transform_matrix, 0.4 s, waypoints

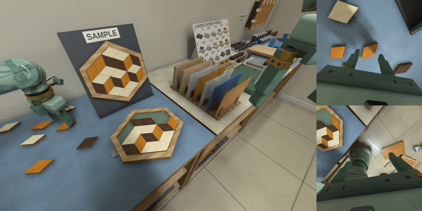R 379 -256 280, 0 0 -100, 0 -100 0, 110. L 565 358 40, -1 1 -100, -34 -94 -1, 55. Base. Camera 222 -6 420, 73 -5 -68, -7 -100 0
right matrix: 1.000 0.000 -0.001 0.379 0.000 -1.000 0.000 -0.256 -0.001 0.000 -1.000 0.280; gripper: 0.110
left matrix: 0.939 -0.343 -0.008 0.565 -0.343 -0.939 0.011 0.358 -0.011 -0.008 -1.000 0.040; gripper: 0.055
base: 0.000 0.000 0.000

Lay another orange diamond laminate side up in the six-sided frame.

left matrix: 0.939 -0.343 -0.008 0.566 -0.343 -0.939 0.012 0.358 -0.011 -0.008 -1.000 0.022
